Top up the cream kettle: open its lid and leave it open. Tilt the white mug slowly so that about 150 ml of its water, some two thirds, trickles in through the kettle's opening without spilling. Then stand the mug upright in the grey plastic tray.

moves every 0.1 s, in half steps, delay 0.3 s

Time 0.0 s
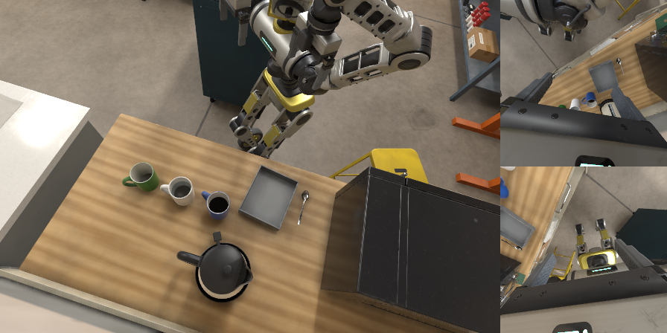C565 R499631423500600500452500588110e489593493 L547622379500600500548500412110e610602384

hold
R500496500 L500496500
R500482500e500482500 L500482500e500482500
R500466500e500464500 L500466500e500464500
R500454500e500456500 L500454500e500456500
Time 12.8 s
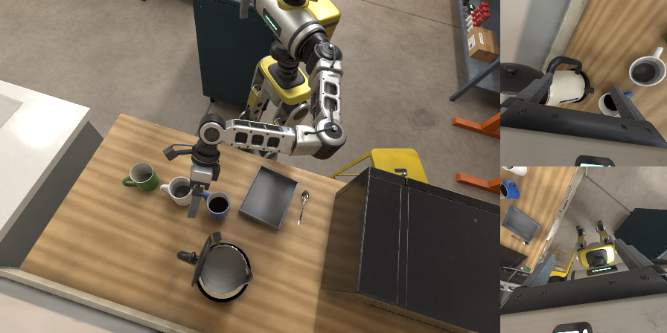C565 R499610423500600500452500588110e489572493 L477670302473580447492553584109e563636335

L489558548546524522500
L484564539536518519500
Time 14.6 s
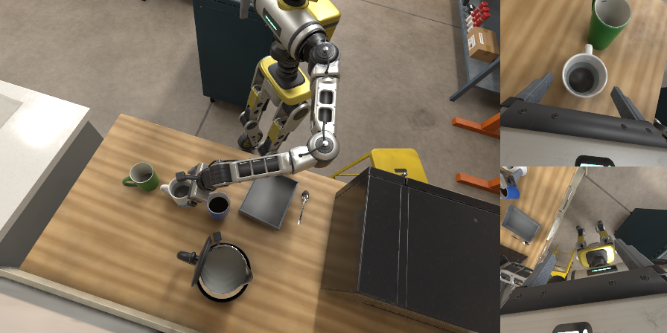C565 R499610423500600500452500588110e489573493 L463710323444582508514500599109e562652336

L492514501
L494506501
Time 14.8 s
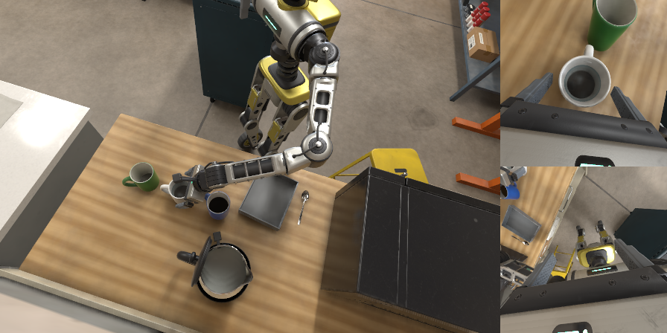C565 R499610423500600500452500588110e489573493 L460712324443582508514500599109e560653336

hold
hold
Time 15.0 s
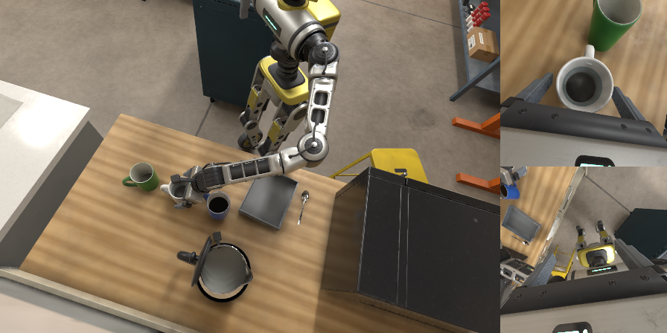C565 R499610423500600500452500588110e489573493 L459715324444582508514500599109e559654337

L500500500500500500460
L500500500500500500460
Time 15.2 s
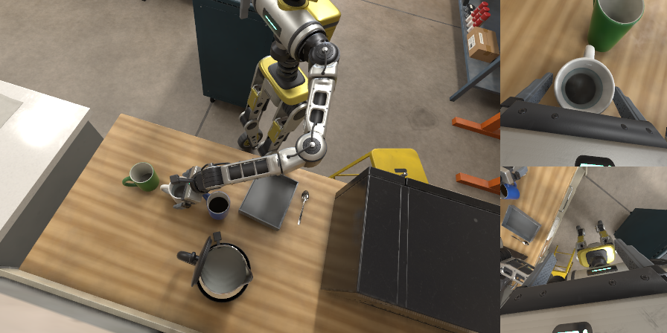C565 R499610423500600500452500588110e489573493 L458716324443582508514500599109e558655337

L500500500500500500460
L500500500500500500490
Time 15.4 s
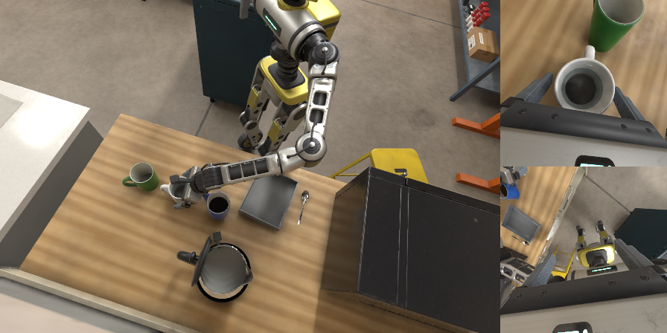C565 R499610423500600500452500588110e489573493 L458716324443582508514500599109e558655337

L500500500500500500490
L500500500500500500490
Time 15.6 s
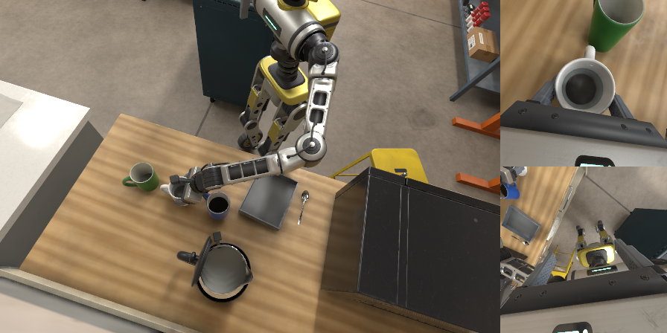C565 R499610423500600500452500588110e489573493 L458716324443582508514500599077e558655337

hold
hold
